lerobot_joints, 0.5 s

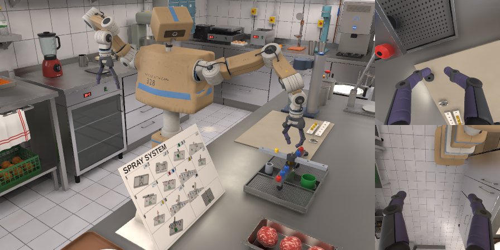R joints 150 27 -110 119 -71 49 92, 292 -192 288, -1 0 -100, 0 100 0, 126, tips 0 -74 146, 0 74 147. L joints 47 125 -85 87 -63 21 133, -7 711 85, -10 2 -99, -26 -96 1, 27, tips 0 22 146, 0 -21 147. Torso joints 550. Base. Camera 1418 1065 774, -76 -51 -40, -56 83 1
{"right_j1.pos": 149.5, "right_j2.pos": 26.6, "right_j3.pos": -109.5, "right_j4.pos": 119.5, "right_j5.pos": -70.8, "right_j6.pos": 49.4, "right_j7.pos": 92.4, "right_grip.pos": 100, "right_thumb_x.pos": 0.0, "right_thumb_y.pos": -74.4, "right_thumb_z.pos": 146.1, "right_index_x.pos": 0.0, "right_index_y.pos": 73.6, "right_index_z.pos": 146.7, "left_j1.pos": 47.0, "left_j2.pos": 125.2, "left_j3.pos": -84.6, "left_j4.pos": 86.6, "left_j5.pos": -63.2, "left_j6.pos": 21.1, "left_j7.pos": 132.8, "left_grip.pos": 21, "left_thumb_x.pos": 0.0, "left_thumb_y.pos": 21.7, "left_thumb_z.pos": 146.1, "left_index_x.pos": 0.0, "left_index_y.pos": -21.4, "left_index_z.pos": 146.6, "t1.pos": 549.9, "forward.pos": 0.0, "left.pos": 0.0, "turn_left.pos": 0.0}

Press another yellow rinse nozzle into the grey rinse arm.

{"right_j1.pos": 149.7, "right_j2.pos": 26.7, "right_j3.pos": -109.3, "right_j4.pos": 119.8, "right_j5.pos": -70.7, "right_j6.pos": 49.5, "right_j7.pos": 92.7, "right_grip.pos": 100, "right_thumb_x.pos": 0.0, "right_thumb_y.pos": -74.4, "right_thumb_z.pos": 146.1, "right_index_x.pos": 0.0, "right_index_y.pos": 73.6, "right_index_z.pos": 146.8, "left_j1.pos": 47.1, "left_j2.pos": 125.4, "left_j3.pos": -84.9, "left_j4.pos": 86.6, "left_j5.pos": -63.0, "left_j6.pos": 21.3, "left_j7.pos": 132.6, "left_grip.pos": 21, "left_thumb_x.pos": 0.0, "left_thumb_y.pos": 21.7, "left_thumb_z.pos": 146.2, "left_index_x.pos": 0.0, "left_index_y.pos": -22.1, "left_index_z.pos": 146.5, "t1.pos": 549.9, "forward.pos": -99.5, "left.pos": -1.1, "turn_left.pos": -0.1}
